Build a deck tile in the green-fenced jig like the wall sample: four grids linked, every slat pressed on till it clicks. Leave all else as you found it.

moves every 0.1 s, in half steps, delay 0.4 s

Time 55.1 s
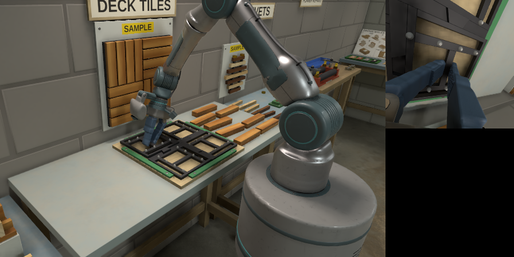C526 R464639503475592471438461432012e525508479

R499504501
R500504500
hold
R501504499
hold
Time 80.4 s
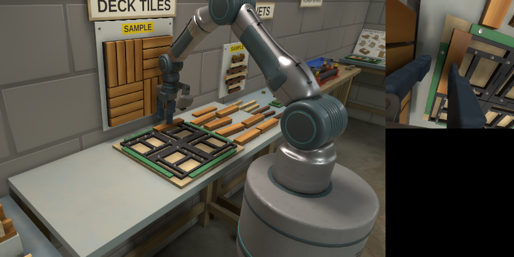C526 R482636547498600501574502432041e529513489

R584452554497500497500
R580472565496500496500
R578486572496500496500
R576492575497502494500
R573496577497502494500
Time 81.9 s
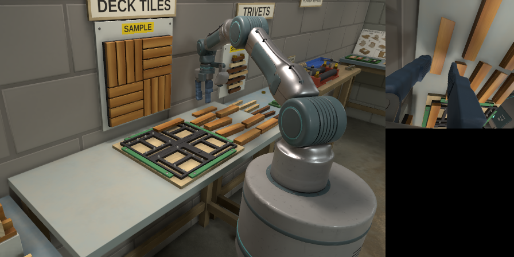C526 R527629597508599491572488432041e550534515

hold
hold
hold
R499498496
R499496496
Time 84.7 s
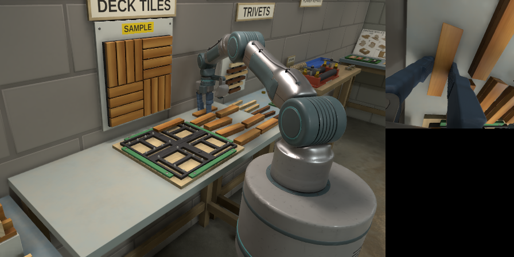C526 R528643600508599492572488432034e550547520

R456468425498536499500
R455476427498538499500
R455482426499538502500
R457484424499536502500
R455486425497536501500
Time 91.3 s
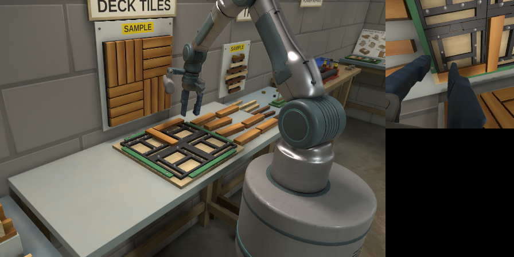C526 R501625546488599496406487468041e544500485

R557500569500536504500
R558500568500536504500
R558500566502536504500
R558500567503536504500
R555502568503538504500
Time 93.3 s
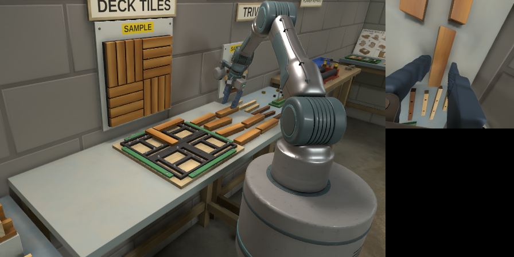C526 R549632606480596517429474565041e571522513

R502506496
hold
hold
R499496499500500500493
hold
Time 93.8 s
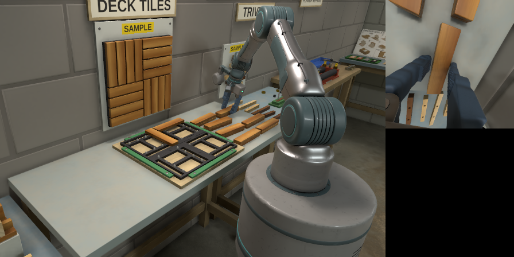C526 R549639606481597518428474565040e570526515

hold
hold
R502494496500500500493
R500476497500500500504
R496456493
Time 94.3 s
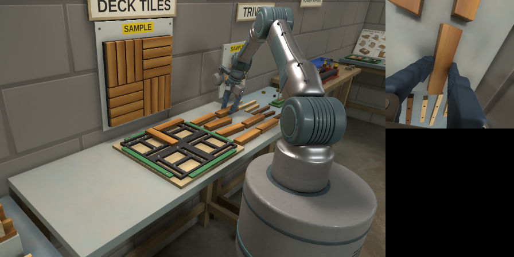C526 R549640607481597518428474565034e570526515

R477444472
R457444452501500501500
R442452436
R434464428
R428474425
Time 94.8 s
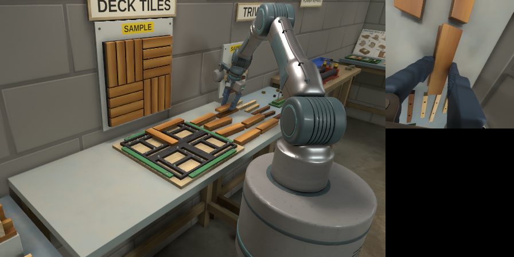C526 R548634606481597518429474565034e570523514

R428480425500498503500
R430486423
R429488422501500501500
R426492421501500501500
R427494423
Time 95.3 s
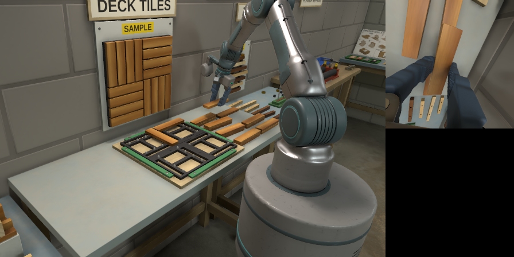C526 R531624588481596519429473565034e563508501

R430498423500500503500
R428500422
R428504422
R430510423501498501500
R434516428
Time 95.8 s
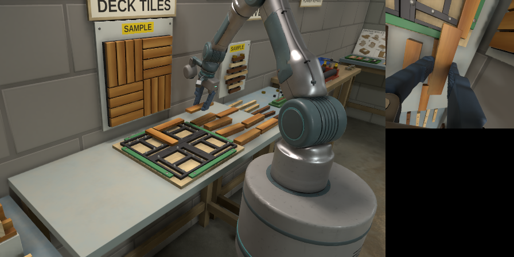C526 R511623568479596520429471564034e554499489

R439520436
R457526455500500503500
R478528474
R495518489
R499504496
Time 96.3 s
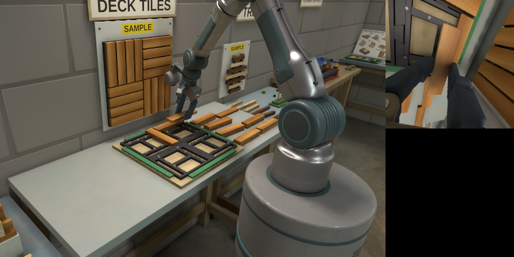C526 R492626548478595521429470563034e544496480

hold
hold
hold
hold
hold
R503498500
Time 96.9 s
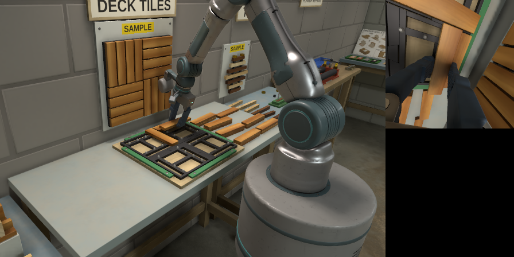C526 R487631543477595521429469564034e540498479

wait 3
R502506496
R503516494
R502520496
R500516497
R500510497
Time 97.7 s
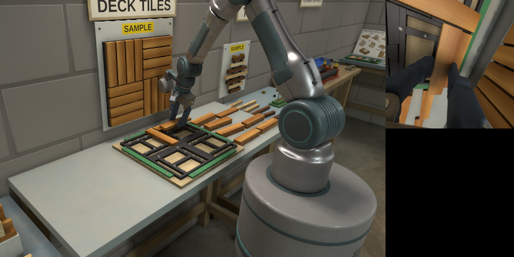C526 R487631543477595521429469564034e540498480

R501506499500500500510
R501502499500500500507
hold
hold
R501496499
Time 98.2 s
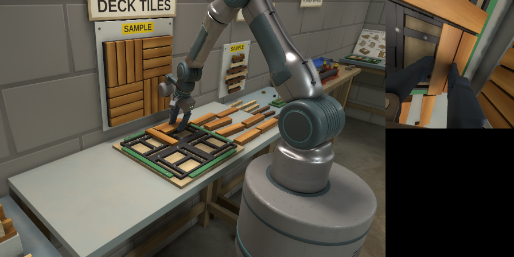C526 R487636543477595521429469564034e538501482

R499488499497500497500
R503480497492500491500
R516480485490500487500
R531490474489500486500
R523502478490500490500
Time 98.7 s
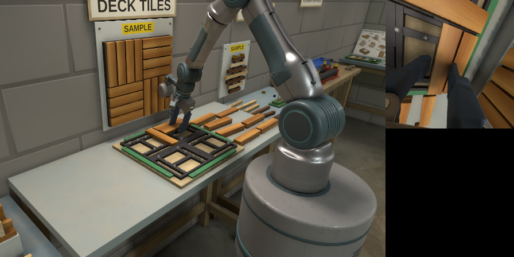C526 R487636543477595521429469564041e538501482

R510512491493500493500
R500522497
R500528497
R502536496
R502546496
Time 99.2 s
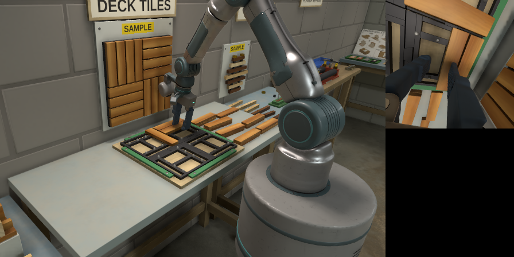C526 R491634539487598512427482566041e538500481

R502548496
hold
hold
R503508497
R507472502
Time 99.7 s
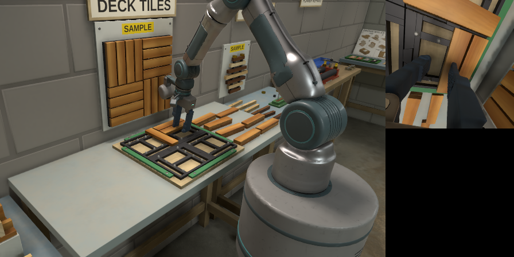C526 R491636539487598512427482566041e537502483

R529448525501500501500
R554440548504500504500
R565458568504498504500
R562478582504498504500
R558494585505498506500
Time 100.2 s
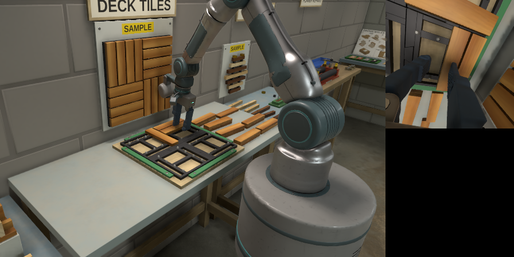C526 R492633541488599511427484566041e538501482

R558502582505498506500
R552510579505498503500
R543518572505498503500
R529526551
R518526530
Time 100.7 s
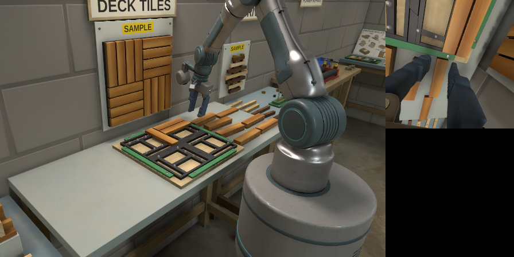C526 R509626561483597514426478564041e550499487

R506516510503500500500
hold
hold
hold
hold
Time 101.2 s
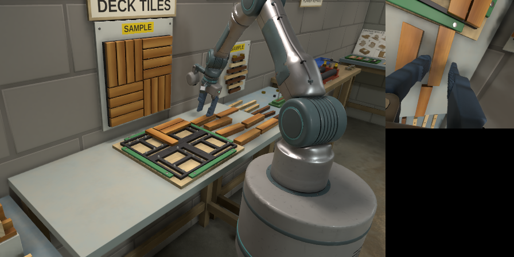C526 R517632576481597516426475562041e554507497

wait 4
R499508498498500501500
R499518498
R500522497
R500520497
R500518497
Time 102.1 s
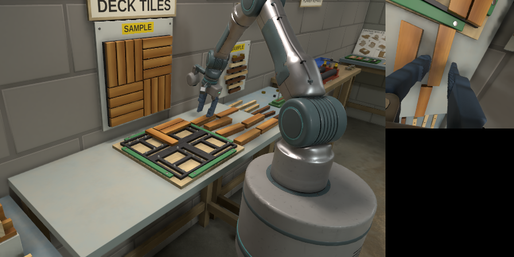C526 R517632576480597517426474562041e554507498

R500514497501500502495
R500506497
R500502497
hold
hold
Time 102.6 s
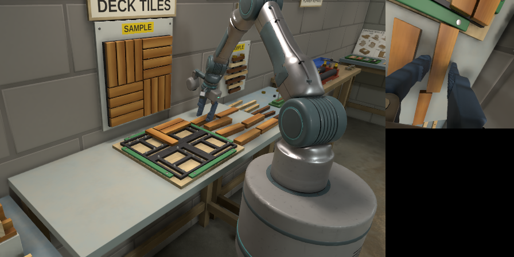C526 R517638576480597516426474562041e553511501

R500498497500500500493
hold
hold
hold
R500494497500500500493
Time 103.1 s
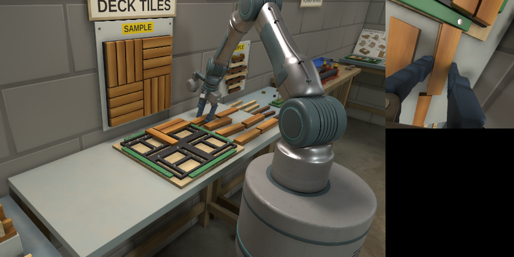C526 R517640576479596517426473562036e553511501

R500478497500500500504
R498460494
R490446480
R480440459
R467448438501502502500
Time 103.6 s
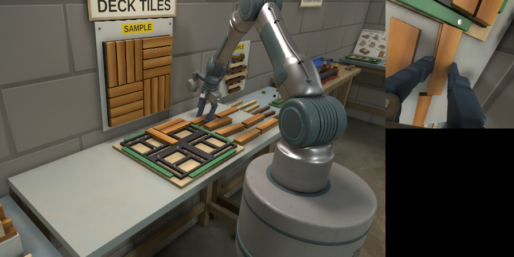C526 R517639576479596516426474562034e553511501

R458462425
R456476418501502501500
R455486417
R453494416501502501500
R454502417500502503500
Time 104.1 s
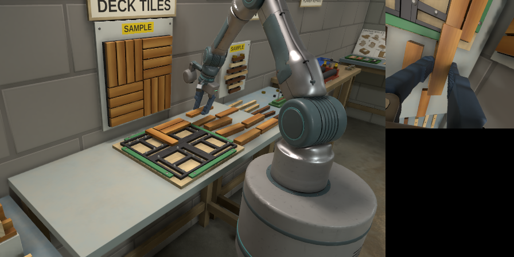C526 R512626566479596518427472563034e553502492

R459512423500500503500
R465520434501500501500
R477526455
R488526476
R496516490499500501500
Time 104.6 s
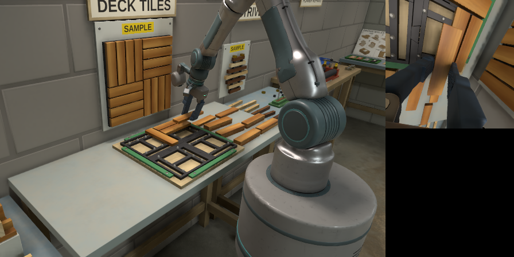C526 R499625544478596520429470564034e548494479

R500504497
hold
hold
hold
hold
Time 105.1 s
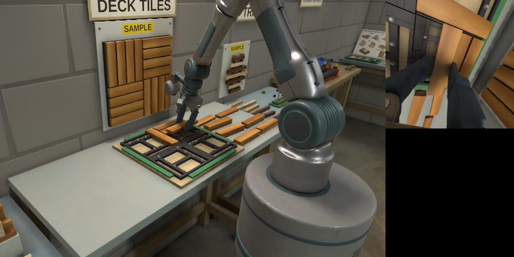C526 R494631536477595520429470564034e543495476

R502508496
R502518496
R502520496
R501516499
R501510499
R501504499501500501510
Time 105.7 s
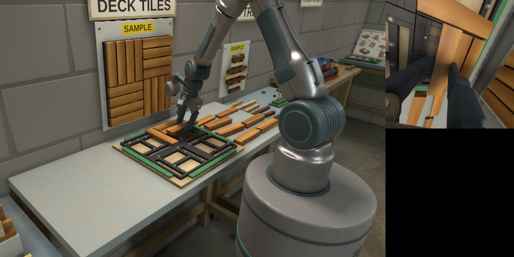C526 R494633536477595520429470564034e543495477

R502502496500500500507
hold
hold
hold
R499490499493500493500
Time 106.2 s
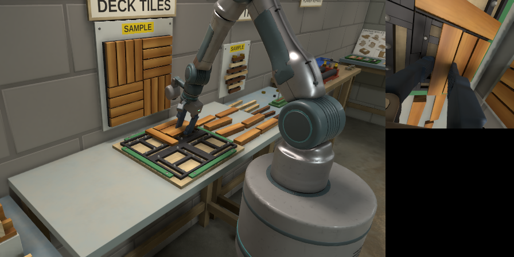C526 R494636536477595521429469564034e541497479

R500480497486500485500
R516482485484500480500
R532492473481500477500
R525500480484500482500
R510510491491500490500
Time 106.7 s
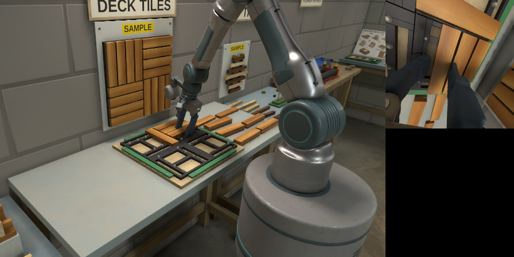C526 R494635536481597517428474565041e541497479

R502520496
R500528497
R500534497
R500544497
R500546497
